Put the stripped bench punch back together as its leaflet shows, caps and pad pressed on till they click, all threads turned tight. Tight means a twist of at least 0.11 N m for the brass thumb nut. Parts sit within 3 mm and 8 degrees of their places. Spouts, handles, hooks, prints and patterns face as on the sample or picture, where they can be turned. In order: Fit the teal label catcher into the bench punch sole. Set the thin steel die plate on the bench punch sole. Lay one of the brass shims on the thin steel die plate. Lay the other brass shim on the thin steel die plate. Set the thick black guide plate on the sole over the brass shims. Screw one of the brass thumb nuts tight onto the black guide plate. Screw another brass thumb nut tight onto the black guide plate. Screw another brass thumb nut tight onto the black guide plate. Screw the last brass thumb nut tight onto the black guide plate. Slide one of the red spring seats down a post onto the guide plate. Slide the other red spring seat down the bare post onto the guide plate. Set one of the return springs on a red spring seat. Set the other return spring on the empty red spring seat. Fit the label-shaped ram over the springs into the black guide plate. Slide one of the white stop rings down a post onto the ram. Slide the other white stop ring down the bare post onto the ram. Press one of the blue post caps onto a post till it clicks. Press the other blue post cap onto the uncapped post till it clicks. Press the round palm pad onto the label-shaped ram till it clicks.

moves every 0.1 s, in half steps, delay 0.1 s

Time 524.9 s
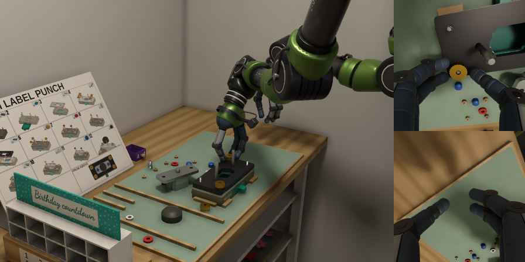C521 R558631607500600500548500412027t500477645i512522646m488522646e627575530 L526641555500600500427500431028t500523645i512478647m488478647e555565485

Lt500486495i500511496m500511496
Lt500476488i500519492m500519492
Lt500470483i500525489m500525489
Li500523490
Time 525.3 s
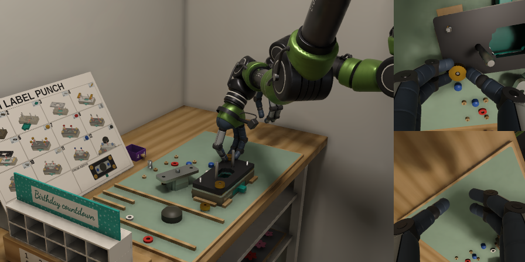C521 R558631607500600500548500412027t500477645i512522646m488522646e627575530 L526642555500600500427500432014t500516643i512485645m488484645e555565485

Lt500472485
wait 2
L502498496500522500500
L502498496500546500500
L502498496500564500500
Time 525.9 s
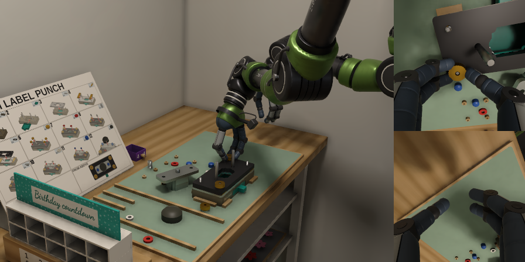C521 R558631607500600500548500412027t500477645i512522646m488522646e627575530 L526642555500600500425500433013t500515643i512485645m488485645e555565484

L502498496498570501500
L501498497499572503500
L500498496501574502500
L500498496501574502500
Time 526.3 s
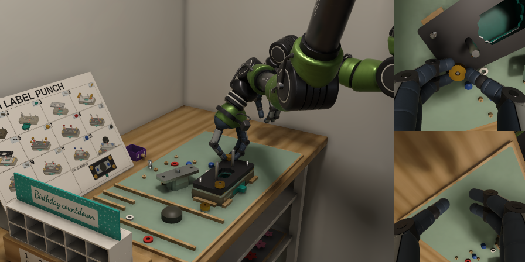C521 R558631607500600500548500412027t500477645i512522646m488522646e627575530 L526642555500600500406500466013t500515643i512485645m488485645e557568478

L500498496500574500500
L500498496500574500500
L500498496501570502500
L500498496501550502500
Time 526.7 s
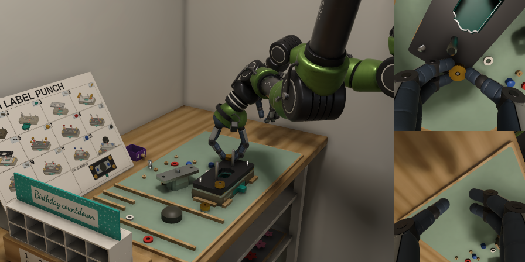C521 R558631607500600500548500412027t500477645i512522646m488522646e627575530 L526642556501600500400501507013t500515643i512485645m488485645e558571470

hold
hold
hold
hold
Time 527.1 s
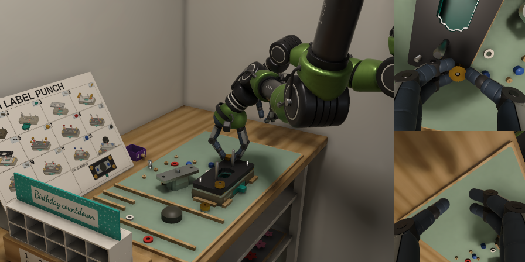C521 R558631607500600500548500412027t500477645i512522646m488522646e627575530 L525642556500600500404500528013t500515643i512486645m488485645e559572467

L501498497500526500500
L499498498500544500500
L499498498501542502500
L498496497501526502500
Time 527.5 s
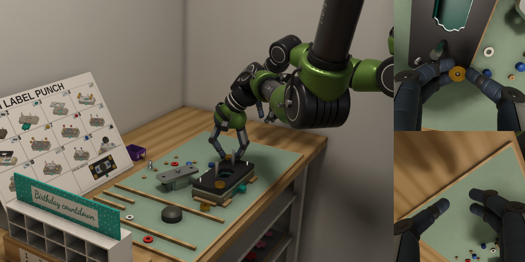C521 R558631607500600500548500412027t500477645i512522646m488522646e627575530 L525642556501600500407501538013t500515643i512486645m488485645e559573465

hold
L501498497
hold
hold
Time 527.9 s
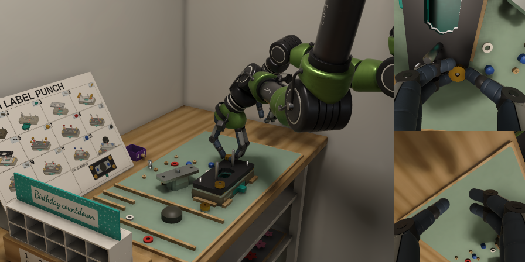C521 R558631607500600500548500412027t500477645i512522646m488522646e627575530 L525642556500600500412500548012t500515643i512487645m488484645e559573463

L501498497500524500500
L499498498500544500500
L499498498501542502500
L499498498501526502500
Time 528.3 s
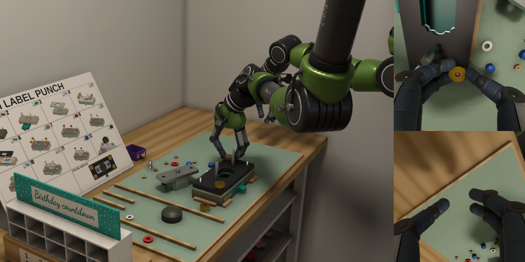C521 R558631607500600500548500412027t500477645i512522646m488522646e627575530 L525642556501600500417501556012t500515643i512487645m488484645e559573462

hold
hold
hold
L502496499t500479490i500517492m500518492
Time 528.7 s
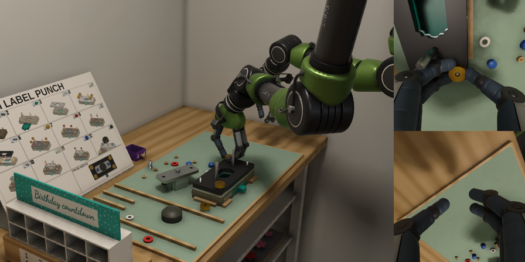C521 R558631607500600500548500412027t500477645i512522646m488522646e627575530 L525642556500600500424500565012t500515643i512487645m488484645e559573461

L503496501t500493497i500506498m500507498
Lt500501500i500499500m500499500
L503496501500500500500t500502500i500498500m500498500
L503494501500498500500t500503500i500497500m500497500
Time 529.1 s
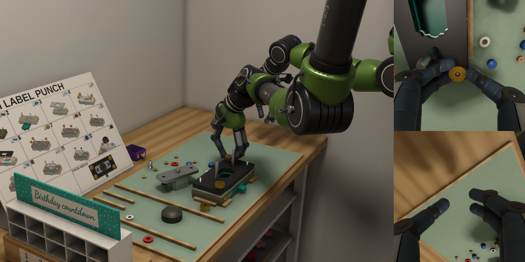C521 R558631607500600500548500412027t500477645i512522646m488522646e627575530 L525642556500600500424500565015t500517643i512485645m488483646e559573461

L502494499m500498500
L502494499t500502500
Lt500500499i500499499
Lt500499500i500500499
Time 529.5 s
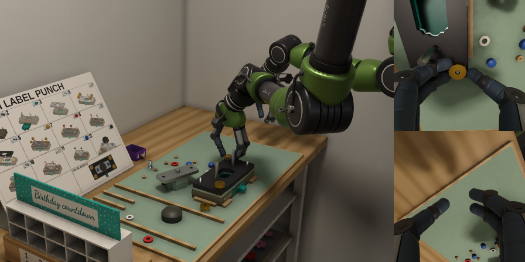C521 R558631607500600500548500412027t500477645i512522646m488522646e627575530 L526641556500600500424500564021t500519643i512482646m488480646e559573461

hold
hold
L501482497
L501464497
L501434497500498500500t500501500i500498501m500499500
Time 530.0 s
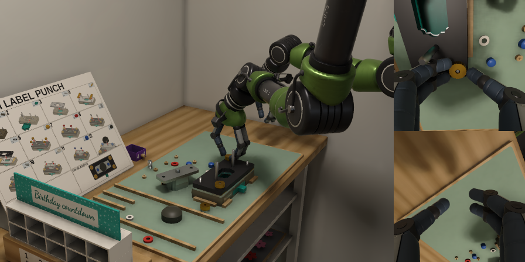C521 R558631607500600500548500412027t500477645i512522646m488522646e627575530 L526639556500600500423500564021t500519643i512482645m488480646e559573461

L498416497500494500500t500502501
L487418489500474500500t500503501i500498501
L476436480500450500500t500503502i500498501m500499501
L466464474500430500500
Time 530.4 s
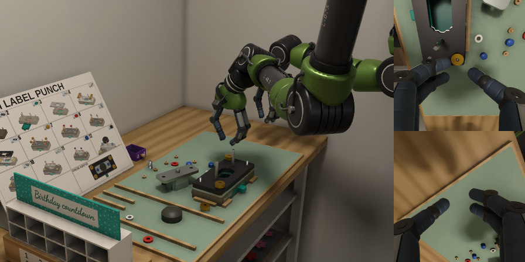C521 R558631607500600500548500412027t500477645i512522646m488522646e627575530 L524627555500600500418500558024t500521644i512480646m488479646e559574461

L460486473500420500500
L459502471498416501500t500501500
L458508469498416501500
L458508469499416503500
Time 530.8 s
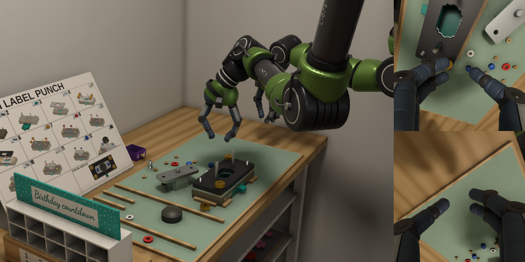C521 R558631607500600500548500412027t500477645i512522646m488522646e627575530 L518624551501600500401501515027t500523646i512479646m488478647e558573464

L456506470499416503500
L458508469498416501500
L458506469500416500500
L457508468500416500500
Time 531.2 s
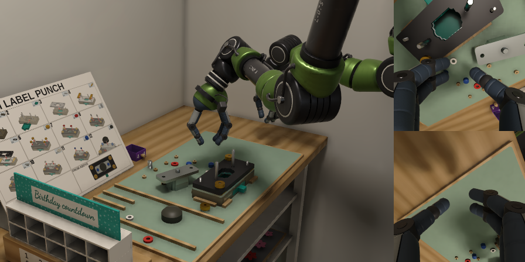C521 R558631607500600500548500412027t500477645i512522646m488522646e627575530 L510626546500600500406500466027t500523645i512479646m488478647e555571469

L458506469500416500500
L458508469498416501500
L458508469501418502500
L459508467509424504500
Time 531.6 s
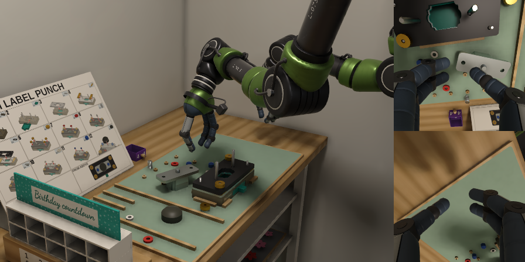C521 R558631607500600500548500412027t500477645i512522646m488522646e627575530 L503628541500600500434500425027t500523645i512479646m488478647e550569474

L460508466521430508500
L460506466530432510500
L460508466532430511500
L460508466535426507500
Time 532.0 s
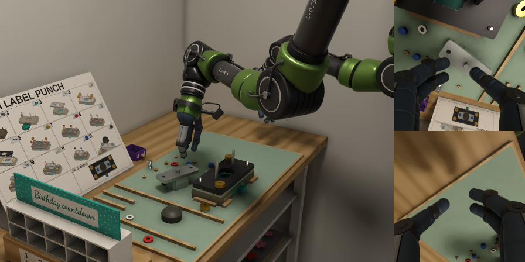C521 R558631607500600500548500412027t500477645i512522646m488522646e627575530 L496629536494599511470509405027t500523645i512479646m488478647e547569472

L460508466533422504500
L459508467533416501500
L460508468529412498500
L460508468526408493500
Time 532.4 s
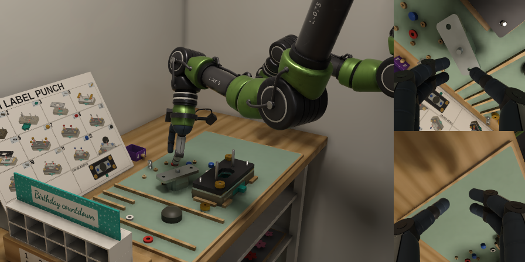C521 R558631607500600500548500412027t500477645i512522646m488522646e627575530 L488631531483595525516528405027t500523645i512479646m488478647e547571465

L462508469523410491500
L472504477515436491500
L487502487509466495500
hold
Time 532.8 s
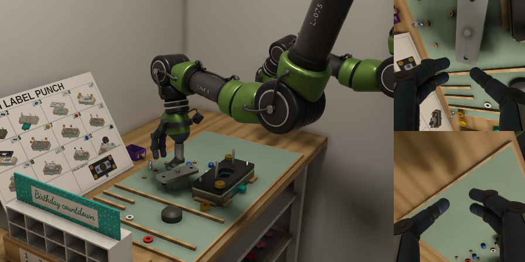C521 R558631607500600500548500412027t500477645i512522646m488522646e627575530 L482632527475593527557536426027t500523645i512479646m488478647e546572462

hold
hold
L487502489503468493500
R501496497 L472504482508436486500
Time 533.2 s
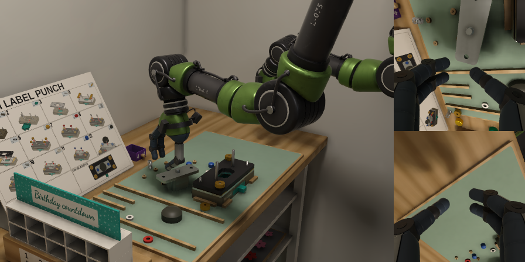C521 R558631607500600500548500412027t500477645i512522646m488522646e627575530 L482632526475593527559537428027t500523645i512479646m488478647e545572461

R498488492 L461506475507412477500
R491478482500498500500 L457508472504408472500
R479478454500494500500 L456506470499410468500
R466486425500490500500 L456506470493416465500
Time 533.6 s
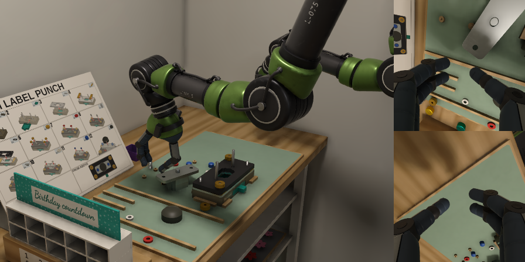C521 R557629606500600500548500412027t500477645i512522646m488522646e627575530 L476633522476596518590528467027t500523645i512479646m488478647e540570463

R451492396500488500500 L456506470488422461500
R443496375500486500500 L455506471483428461500
R436496364498484501500 L456506470487428468500
R433498358498482501500 L457506472492424479500
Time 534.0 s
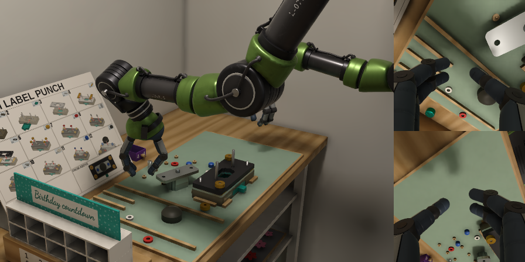C521 R548627588500600501554500416027t500477645i512522646m488522646e632575530 L468635517494600503599506510027t500523645i512479646m488478647e527565467

R433498358498482501500 L459506471497420490500
R434498357498482501500 L461506470501418497500
R434496357498482501500 L460506468500416500500
R433496358498482501500 L460508468501416502500
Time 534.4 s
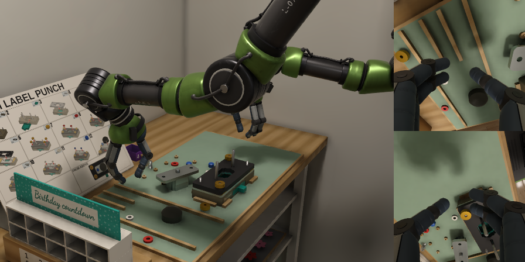C521 R537627565500600501563500422027t500477645i512522646m488522646e633575534 L461636513500600500584500554027t500523645i512479646m488478647e521562465

R433496358498484501500 L459508471501416502500
R431498359498484501500 L459508471501416502500
R433498358497484499500 L459506471501416502500
R433496358497482499500 L461508470501416502500
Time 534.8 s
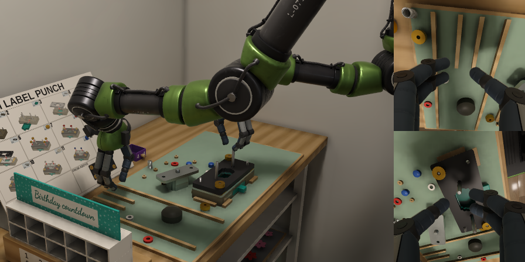C521 R525627541500600501570501429027t500477645i512522646m488522646e625575537 L453638508500600500548500588027t500523645i512479646m488478647e523565460

R434496357497482499500 L461508470501416502500
R435498362498482501500 L460506473501416502500
R442518378498486501500 L459506471498416501500
R454542401498488501500 L460506473498418501500
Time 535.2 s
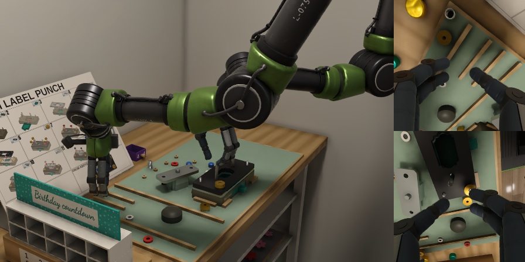C521 R513627517500600501577500436027t500477645i512522646m488522646e611575533 L446639503500600500500500600027t500523645i512479646m488478647e526567456

R473568439 L460506473499418503500
R490582471 L464508475501422502500
R500576493 L474516481501442502500
R502558499 L487522489501466502500
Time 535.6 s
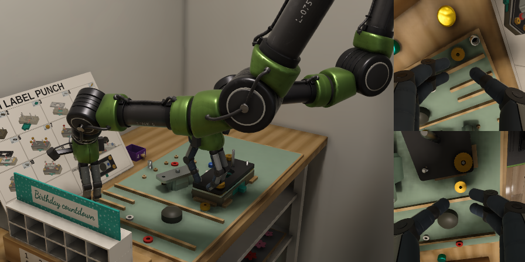C521 R508638506500600500580500440027t500477645i512522646m488522646e602573529 L439641498501600500454500589027t500523645i512479646m488478647e527567455

R503534501 L497518495498486501500
L502510499
hold
hold
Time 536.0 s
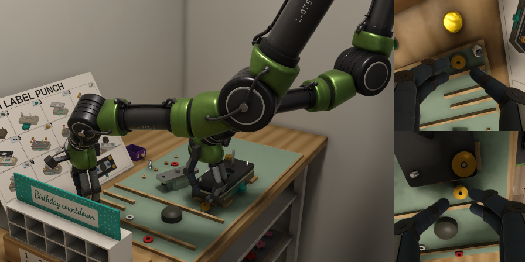C521 R508644506500600500580500440027t500477645i512522646m488522646e601573528 L438644497500600500445500584027t500523645i512479646m488478647e527567455

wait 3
R504498502
L504498502
hold
hold
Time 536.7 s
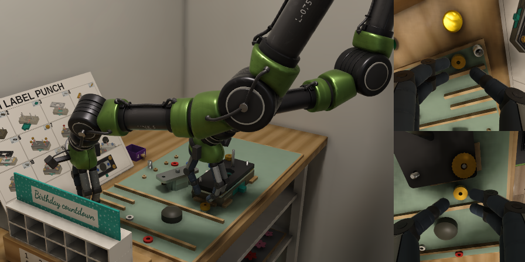C521 R508644507500600500580500440027t500477645i512522646m488522646e601573529 L438644497500600500445501584027t500523645i512479646m488478647e527567455

hold
R503510501500498500500
R504522500
R504532502
R503536501500498500500
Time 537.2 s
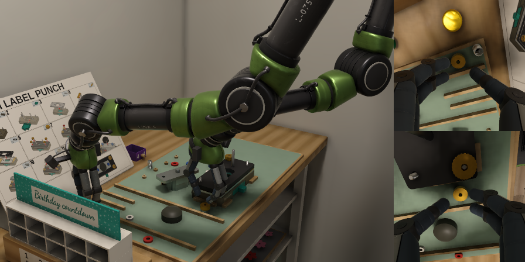C521 R509646507500600500580500440027t500477645i512522646m488522646e601573528 L438644497500600500445501584027t500523645i512479646m488478647e527567455

R503532501
R503524501
R503514501
hold
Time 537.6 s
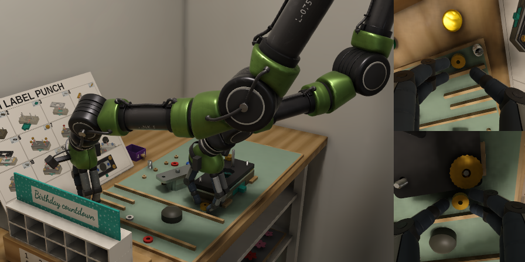C521 R509651507500600500581500441027t500477645i512522646m488522646e600573528 L438644497500600500445501584027t500523645i512479646m488478647e527567455

hold
Rt500504500i500496500m500496500
Rt500505500
Rt500505500i500495500m500495500
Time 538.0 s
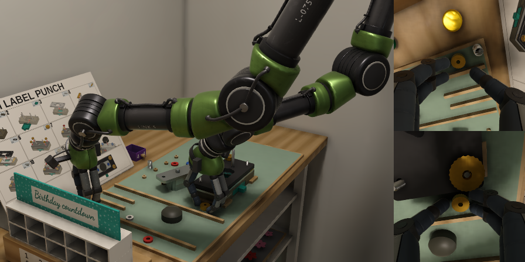C521 R509652507500600500581500441026t500478645i512521646m488521646e600573528 L438644497500600500445500584027t500523645i512479646m488478647e527567455

Rt500505500i500495500m500495500
Rt500501500i500495500m500501500
Ri500495500m500501500
Rt500505498i500498499m500496499
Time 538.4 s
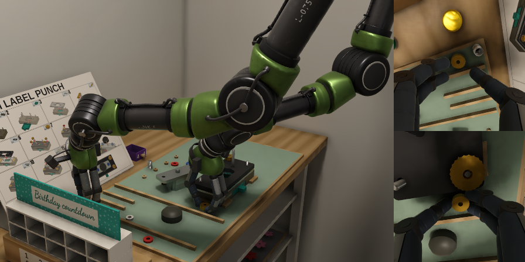C521 R509652507500600500581500441019t500481646i512516647m488518647e600573528 L438644497500600500445501584027t500523645i512479646m488478647e527567455

Rt500510497i500496498m500492498
Rt500509497m500493498
Rt500509497i500494498m500493498
Rt500509497
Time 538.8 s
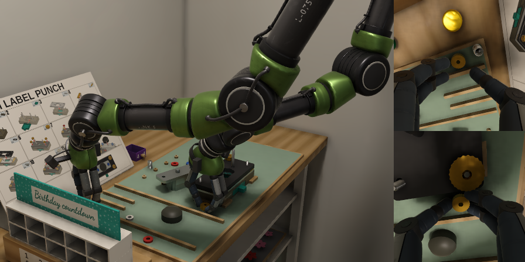C521 R509652507500600500581500441016t500483645i512515647m488517647e600573528 L438644497500600500445501584027t500523645i512479646m488478647e527567455

Rm500492498
Ri500493497m500492497
Rt500510496
hold
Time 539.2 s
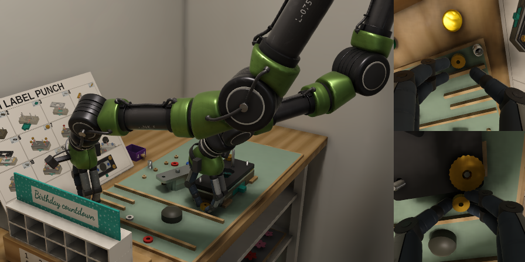C521 R509652507500600500581500441016t500483645i512515646m488517647e600573528 L438644497500600500445500584027t500523645i512479646m488478647e527567455

Rm500492497
R503490501i500493497m500491497
R503476501i500492497
R502454499t500510496m500490497
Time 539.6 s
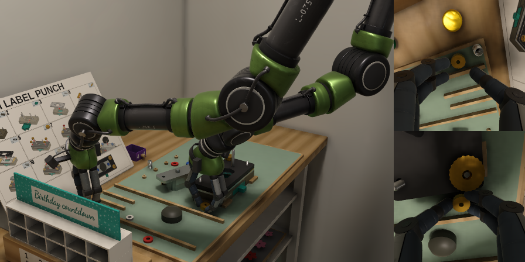C521 R509652507500600500581500441016t500484645i512515646m488517647e600573528 L438644497500600500445501584027t500523645i512479646m488478647e527567455

R502432499
R503412501t500511496
R504400502
R513402513502498499500
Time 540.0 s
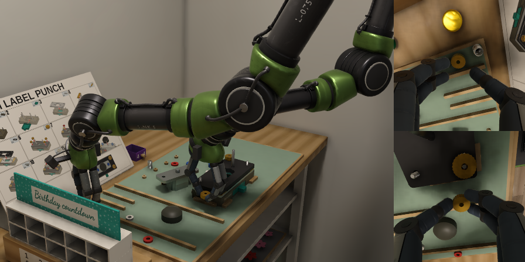C521 R509642507500600500581500441015t500484645i512515646m488518647e602573529 L438644497500600500445501584027t500523645i512479646m488478647e527567455

R526414536502494499500t500511496i500491497m500488496
R547440565500488500500
R566468593500484500500
R579490611500480500500
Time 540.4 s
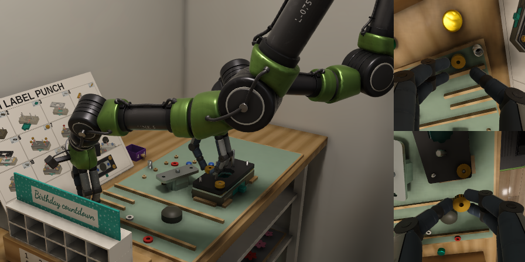C521 R512627511500600500582500443015t500484645i512515646m488517647e607574532 L438644497500600500445500584027t500523645i512479646m488478647e527567455

R586500619500480500500
R586502619500478500500
R581502614501480502500
R572502603503482501500
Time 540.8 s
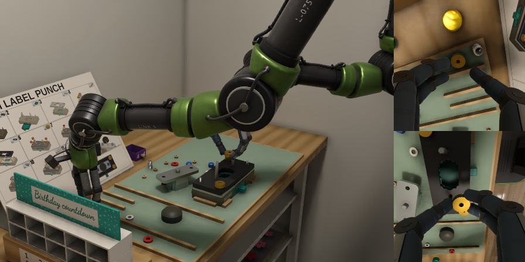C521 R525626531500600499588499453015t500484645i512515646m488517647e626575538 L438644497500600500445501584027t500523645i512479646m488478647e527567455

R564502590503484501500 L502498499
R547508565502488499500
R530518538
R514520515
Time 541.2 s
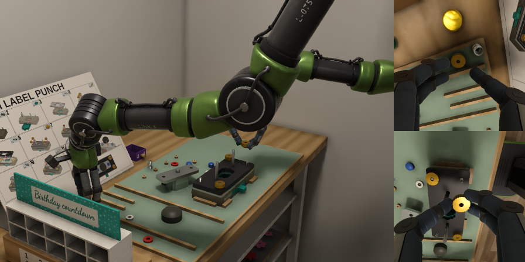C521 R536627547500600500593500463015t500484645i512515646m488517647e639574536 L438644497500600500445500584027t500523645i512479646m488478647e527567455

R505514504
hold
hold
hold
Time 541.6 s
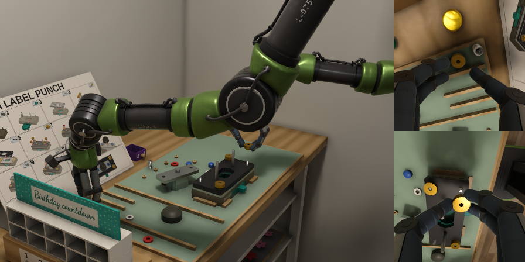C521 R538630549501600500593500464015t500484645i512515646m488517647e640573535 L438644497500600500445501584027t500523645i512479646m488478647e527567455

hold
hold
R501500497
hold
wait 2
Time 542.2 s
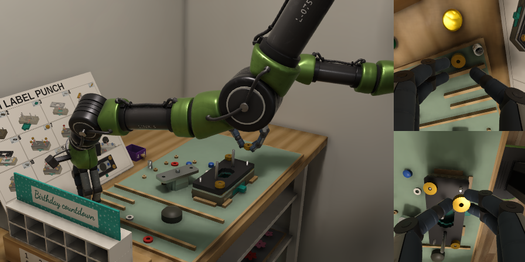C521 R538630549501600500593500463015t500484645i512515646m488517647e640573535 L438644497500600500445501584027t500523645i512479646m488478647e527567455

R501510502495500499500
R501522502492500498500
R501536502492500498500
R503544501496500498500
R503540501
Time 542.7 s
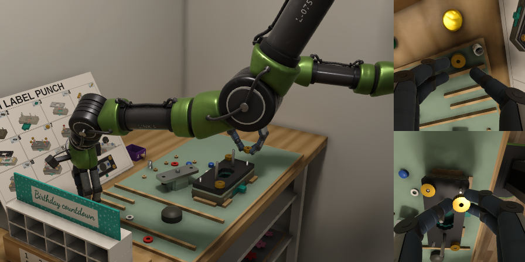C521 R538633549502600497593497464015t500484645i512515646m488517647e639574535 L438644497500600500445501584027t500523645i512479646m488478647e527567455

R503532501
R503524501
R502518499500504500500
R503512501500532500500t500510497i500492498
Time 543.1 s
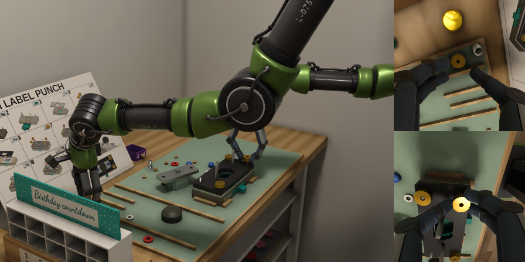C521 R538639549502600496593496464015t500484645i512515646m488517647e638574535 L438644497500600500445501584027t500523645i512479646m488478647e527567455

R504506500500564500500
R504502500500596500500t500509497i500493497m500489496
R504500500500614500500t500508497m500490496
R503500501501616502500t500507498i500496499m500492497
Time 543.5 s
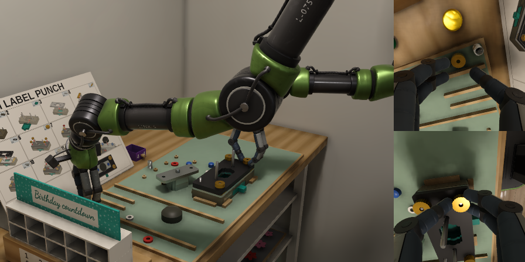C521 R538641549502600495578496438015t500483645i512514646m488517647e637574536 L438644497500600500445501584027t500523645i512479646m488478647e527567455

R503500501501604502500
R503500501501572502500
Ri500495498
hold
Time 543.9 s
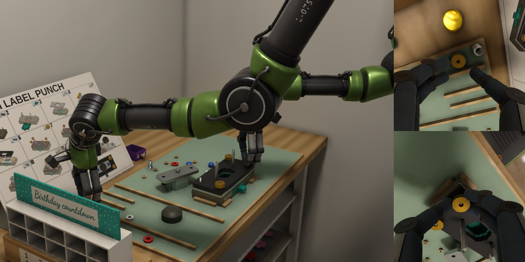C521 R538641549498600496529497404016t500483645i512515646m488517646e631575537 L438644497500600500445501584027t500523645i512479646m488478647e527567455

hold
Rt500506498
hold
R500498500502500499500t500503499i500498499m500496498
R499496498507500496500t500501500i500500501m500499500
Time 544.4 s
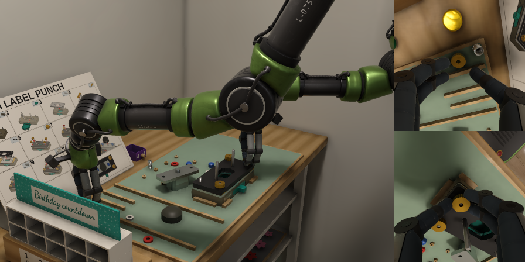C521 R539641549498600496524497403016t500483645i512515646m488517646e630575537 L438644497500600500445501584027t500523645i512479646m488478647e527567455

R505496497510502497500t500498500i500501500m500501500
R520498497t500498500i500501500m500501500
R518500506
R499500514
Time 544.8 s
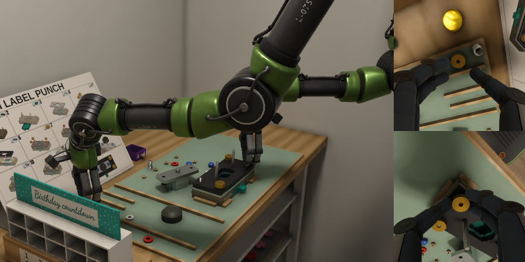C521 R539640549499600500523500403020t500481646i512516646m488519647e629575537 L438644497500600500445501584027t500523645i512479646m488478647e527567455

R472498508
R452498487
R466498471
R502500468m500497499
